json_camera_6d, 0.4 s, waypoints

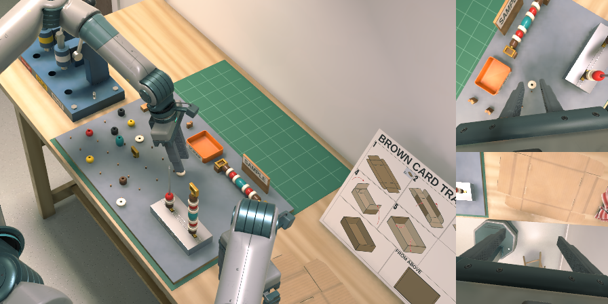R 31 292 1376, -6 68 74, 54 64 -54, 128. L -125 25 1886, 19 70 69, -22 71 -67, 39. Base. Camera 1480, 5 -67 -74
{"right": {"position": [0.031, 0.292, 1.376], "rotation": [0.837, -0.370, 0.404, 0.544, 0.638, -0.544], "gripper": 0.128}, "left": {"position": [-0.125, 0.025, 1.886], "rotation": [0.957, 0.019, -0.290, -0.216, 0.712, -0.668], "gripper": 0.039}, "base": [0.000, 0.000, 0.000]}

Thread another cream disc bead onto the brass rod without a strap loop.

{"right": {"position": [0.031, 0.292, 1.376], "rotation": [0.837, -0.370, 0.403, 0.544, 0.638, -0.544], "gripper": 0.128}, "left": {"position": [-0.125, 0.050, 1.916], "rotation": [0.956, 0.012, -0.293, -0.214, 0.711, -0.670], "gripper": 0.039}, "base": [0.000, 0.000, 0.000]}
